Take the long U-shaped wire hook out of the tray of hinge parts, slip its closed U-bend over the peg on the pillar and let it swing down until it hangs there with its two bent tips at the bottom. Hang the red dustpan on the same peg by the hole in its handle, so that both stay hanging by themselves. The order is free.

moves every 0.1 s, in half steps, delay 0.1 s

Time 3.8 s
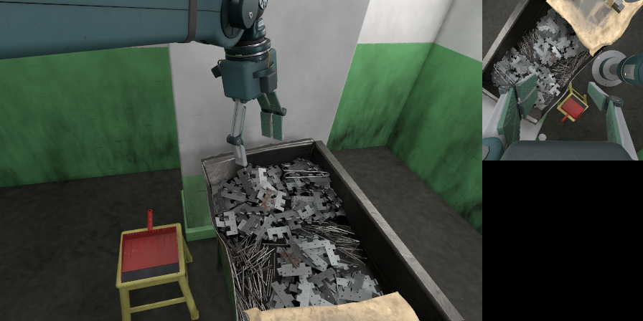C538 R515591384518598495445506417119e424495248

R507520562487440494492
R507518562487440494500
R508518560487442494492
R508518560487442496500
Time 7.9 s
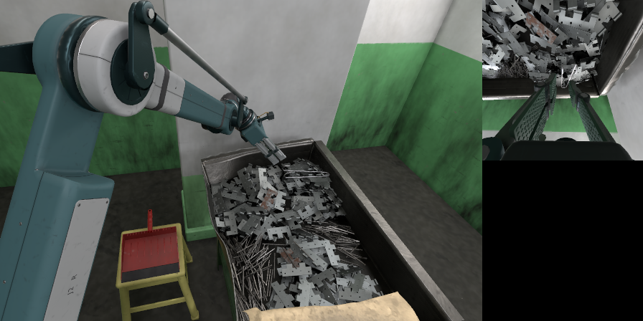C538 R544669477564577508487500599030e454532341

R529534505
R539546506498500499500
R539546506
R538548505497498501500
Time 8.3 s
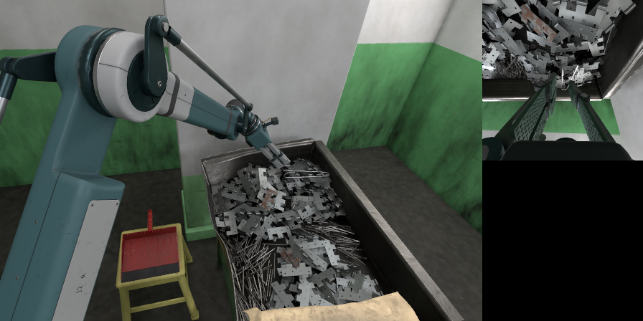C538 R551677478564576507487501599030e457536345

R532544503
R525538504498500499500
R516534504
R513528502
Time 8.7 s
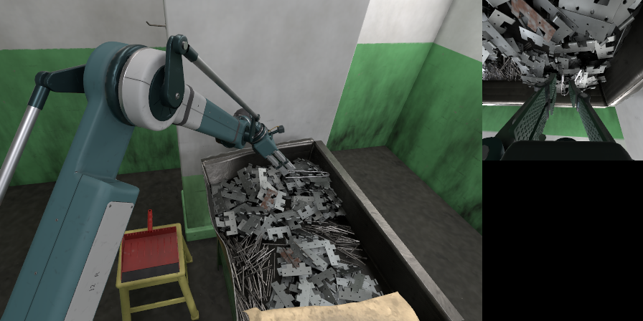C538 R557686479564576506486503599030e462543350

R511526501
R511524501
R511522501
hold
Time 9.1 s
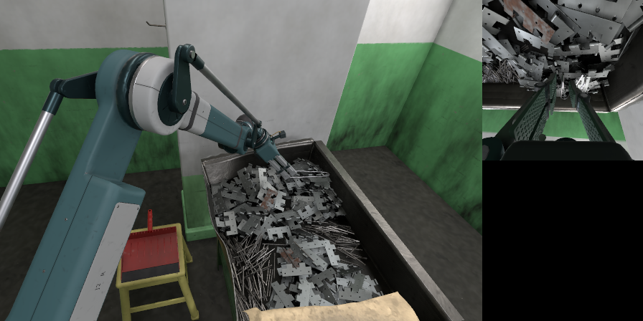C538 R560692479564576506486503599030e464547353

R500504500
R498500499500500500470
hold
hold
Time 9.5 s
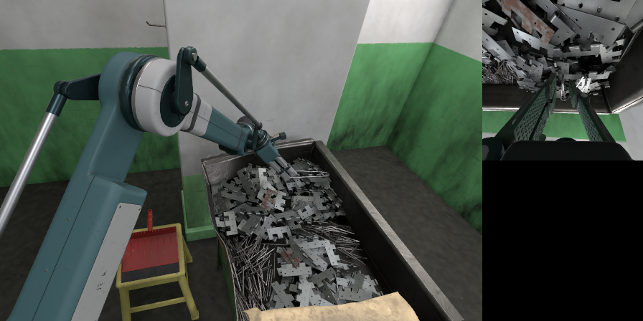C538 R560693479564576506486503599030e465548353

hold
hold
hold
hold
